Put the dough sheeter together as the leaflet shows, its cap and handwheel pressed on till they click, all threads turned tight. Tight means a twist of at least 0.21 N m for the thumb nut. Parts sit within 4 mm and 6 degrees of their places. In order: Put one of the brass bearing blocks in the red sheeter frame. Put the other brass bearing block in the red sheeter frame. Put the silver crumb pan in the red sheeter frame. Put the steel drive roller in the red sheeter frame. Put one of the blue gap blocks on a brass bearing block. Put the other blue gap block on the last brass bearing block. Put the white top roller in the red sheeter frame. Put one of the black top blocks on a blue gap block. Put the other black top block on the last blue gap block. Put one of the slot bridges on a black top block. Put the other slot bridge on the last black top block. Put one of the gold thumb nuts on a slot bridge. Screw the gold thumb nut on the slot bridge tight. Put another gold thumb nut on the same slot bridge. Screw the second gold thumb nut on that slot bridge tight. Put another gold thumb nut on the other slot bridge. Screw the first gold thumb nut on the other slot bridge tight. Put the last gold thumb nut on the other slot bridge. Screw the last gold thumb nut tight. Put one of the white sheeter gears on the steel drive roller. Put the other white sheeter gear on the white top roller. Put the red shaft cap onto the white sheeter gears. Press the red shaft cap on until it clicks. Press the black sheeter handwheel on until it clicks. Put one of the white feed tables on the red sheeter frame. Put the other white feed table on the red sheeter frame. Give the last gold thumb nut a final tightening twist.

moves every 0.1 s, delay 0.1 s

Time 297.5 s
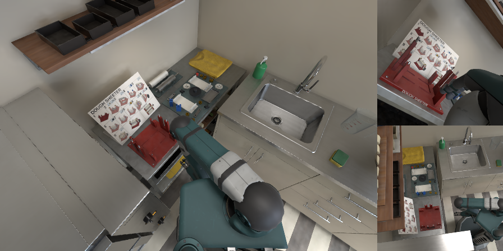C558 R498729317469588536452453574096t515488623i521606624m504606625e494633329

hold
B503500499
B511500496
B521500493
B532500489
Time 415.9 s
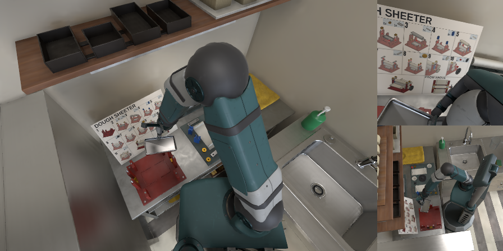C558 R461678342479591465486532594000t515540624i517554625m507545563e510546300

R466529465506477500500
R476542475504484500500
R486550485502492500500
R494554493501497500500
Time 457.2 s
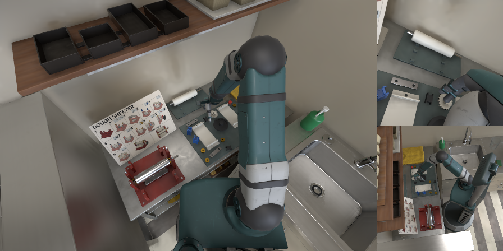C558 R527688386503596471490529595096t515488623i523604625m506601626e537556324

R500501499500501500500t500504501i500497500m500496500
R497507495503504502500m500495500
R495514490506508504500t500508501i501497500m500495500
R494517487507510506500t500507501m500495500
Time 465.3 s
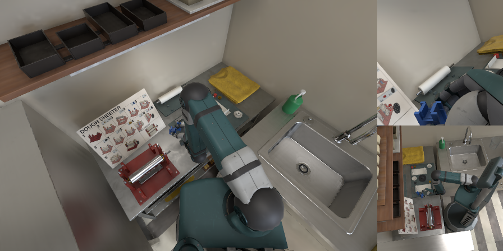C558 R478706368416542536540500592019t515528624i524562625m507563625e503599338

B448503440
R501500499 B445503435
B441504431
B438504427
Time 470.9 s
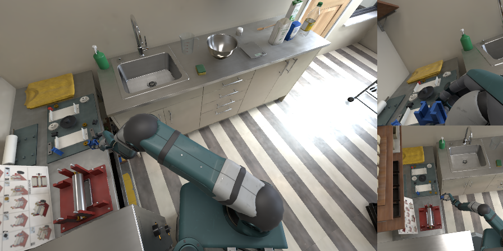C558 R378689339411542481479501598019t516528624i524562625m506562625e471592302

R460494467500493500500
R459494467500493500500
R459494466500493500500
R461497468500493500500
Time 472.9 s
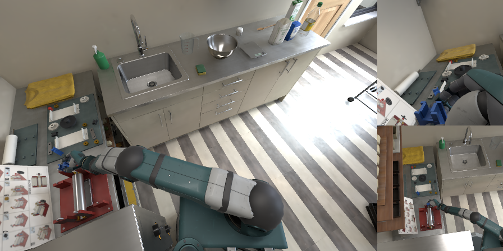C558 R348699314421551465460500592019t516528624i524562625m506563625e462612288

hold
R500508500
R500517500
R501522500
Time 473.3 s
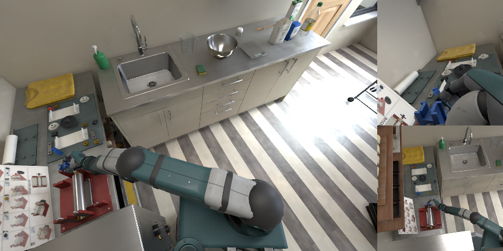C558 R348701314421551465460500592019t516528624i524562625m506563625e462614288

R501522500
R501521500
R501520500
R501516500
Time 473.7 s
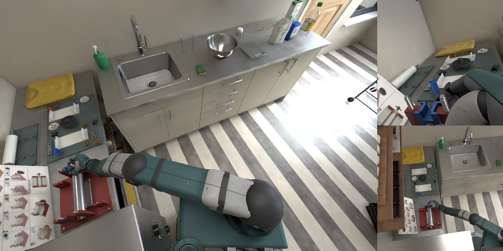C558 R348711314421551465460500592019t516528624i524562625m506563625e462624288

R501511500
R501505500
hold
hold
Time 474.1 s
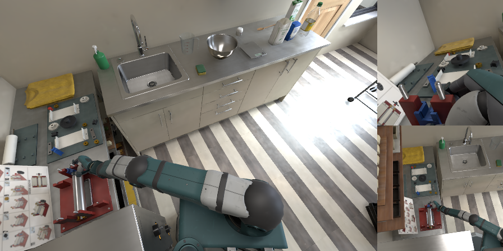C558 R348715314421551465460500592019t516528624i524562625m506563625e463630288

Rt500505499i500498500m500498500
R500500500t499500500i500499500m500499500
Rt500498500i500502500m500502500
Rt500496500i500504500m500504500
Rt500493500i500510500m500510500
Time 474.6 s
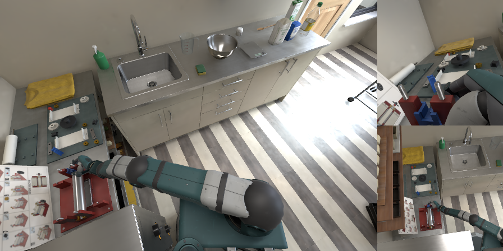C558 R348715314421551465460500592023t516526624i524564625m506564625e463630287

Rt500494500
Rt500497500
hold
R501496500
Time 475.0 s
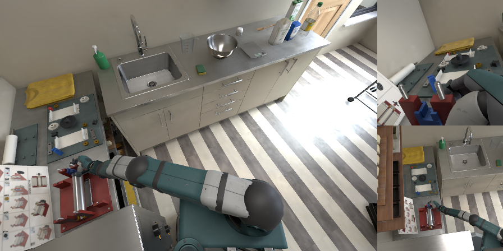C558 R348715314421551465460500592038t515520624i524573625m506573625e463630287

R501489500
R500478500
R500467500
R500461500
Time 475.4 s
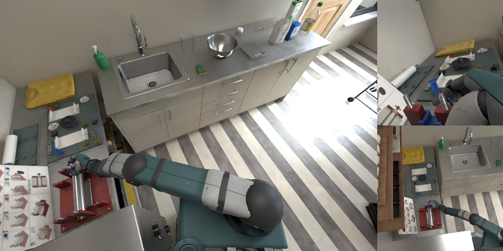C558 R348708314421551466460500592038t515520624i524573625m506573625e463624288

R500460500
R500469499
R500485499
R500497499
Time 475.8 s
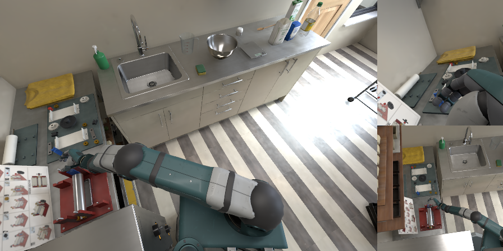C558 R348694314421551466460500592038t515520624i524573625m506573625e462608288

hold
hold
Rt500499501i500502501m500499500
Rt499492502i498510502m500492496
Rt500481501i496521501m499478480
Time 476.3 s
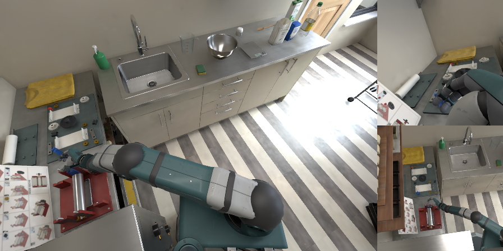C558 R348694314421551465460500592040t515519625i524575626m506573625e462607288

Rt500474499i494524499m500473461
Rt500476497i494521496m501482457
Ri495511497m501493473
Ri497504498m500499490
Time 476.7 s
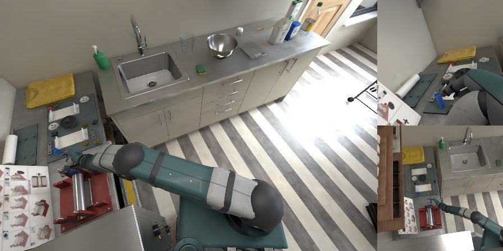C558 R348694314421551465460500592067t515491624i517602625m506544581e462607288

Rm500500497
Rm500500498
hold
hold
R515498517502502497500
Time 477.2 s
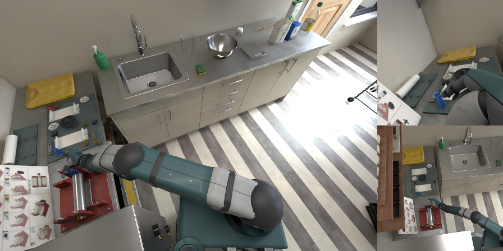C558 R348694314421551465460500592070t515488623i515601625m506543575e462607288

R531497534505503494500
R538497541505504492500
R537498540504504492500
R536498540505504492500
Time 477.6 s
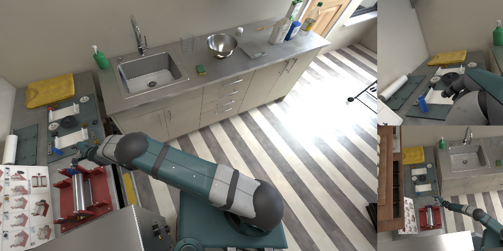C558 R359693326424559471463498593070t515488623i515601625m506543574e465600293

R537498540505504492500
R538497540504504492500
R539497540503504491500
R540497539503504491500
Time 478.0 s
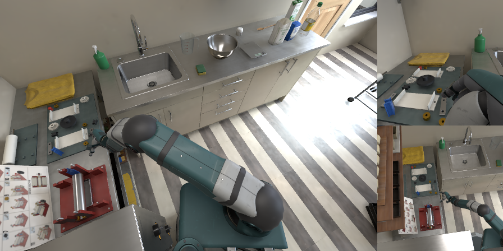C558 R375692344430569480468496595070t515488623i515601625m506543574e471591301

R540498536503503491500
R542498535503503491500
R544497533502503491500
R546497531502503491500
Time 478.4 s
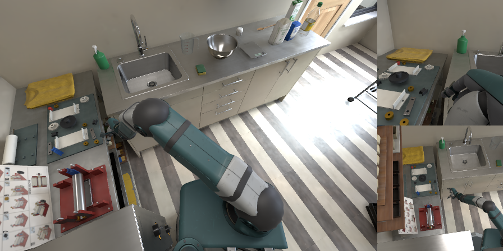C558 R393692360439578486473495596070t515488623i515601625m506543574e479584309

R547498529501503491500
R548498528501503491500
R549498527501503491500
R549498525500502491500
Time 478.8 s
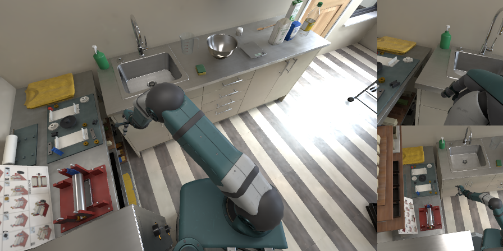C558 R413691372449586491477496597070t515488623i515601625m506543574e487577315

R550497524500502490500
R551497522500502490500
R552498520499502491500
R553498517499502491500
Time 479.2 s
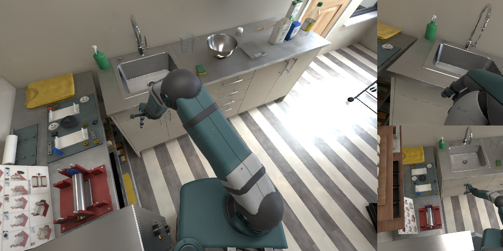C558 R435690382461592493479499598070t515488623i515601625m506543574e497572319

R554498514498502491500
R554498513498502491500
R554498511497501491500
R555498509497501491500
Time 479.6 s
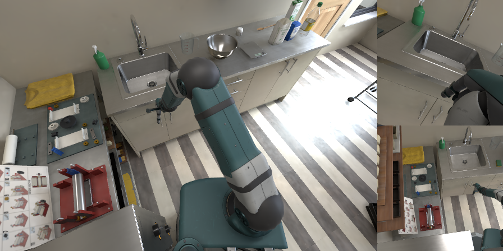C558 R458690389473596491483504598070t515488623i515601625m506543574e507567323

R556498507496501491500
R556498504496501492500
R556498501496501492500
R556498499495500492500
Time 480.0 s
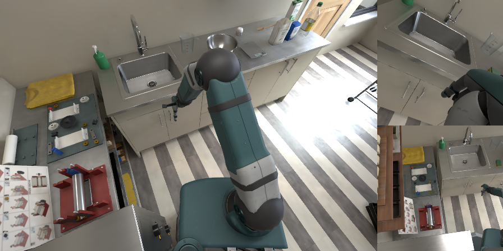C558 R482689391486598487485511598070t515488623i515601625m506543574e517562324

R556498497494500492500
R555498494494501493500
R556499492494501494500
R556498493494500494500
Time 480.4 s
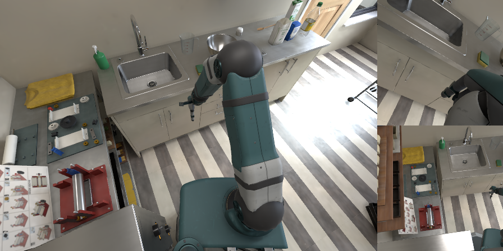C558 R506688389496598479488521597070t515488623i515601625m506543574e528558324

R553499493494500495500
R533499496496500497500
R512499498
hold
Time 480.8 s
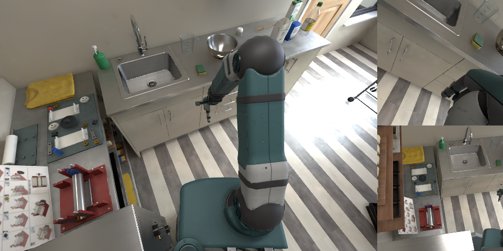C558 R526688386503596471490529595070t515488623i515601625m506543574e536556324

hold
hold
hold
R501500501
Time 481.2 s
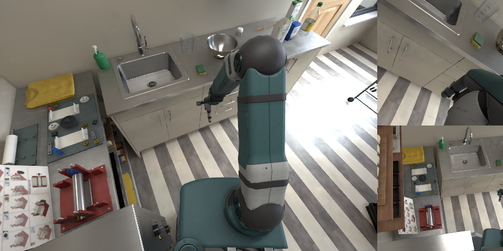C558 R526687386503596471490529595070t515488623i515601625m506543574e537556324

hold
hold
R501500500
hold
hold
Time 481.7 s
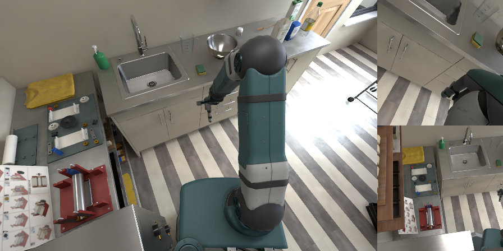C558 R527688386503596471490529595070t515488623i515601625m506543574e537556324

B501500502
B506500507
B512500514
B519500522
R499501501 B525501529
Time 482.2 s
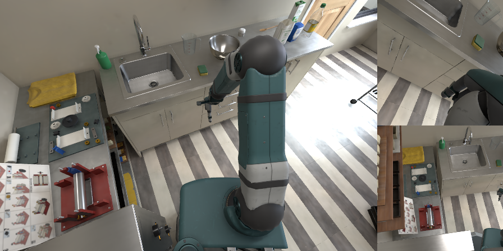C558 R527687386503596471490529595070t515488623i515601625m506543574e537556325

B531501536
B537501542
B543502548
R499501502 B548502555
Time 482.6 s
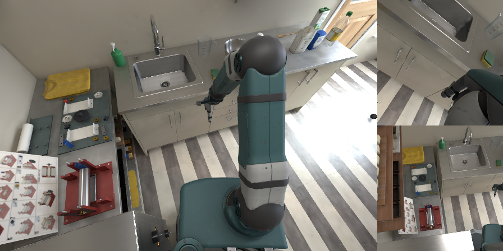C558 R527687386503596471490529595070t515488623i515601625m506543574e537556325

B552503560
B556503565
B560504569
B563504573
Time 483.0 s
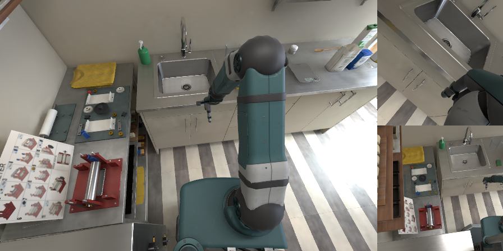C558 R526688386503596471490529595070t515488623i515601625m506543574e537556324

B566505576
R499500500 B568505578
B570505580
B571506582
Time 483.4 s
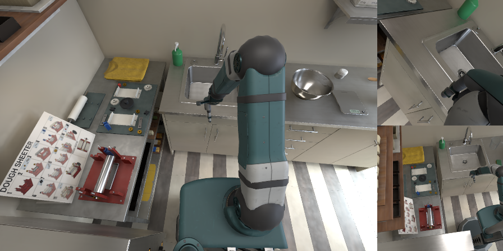C558 R526688386503596471490529595070t515488623i515601625m506543574e536556324

B572506583
B572506581
B571506579
B570506580
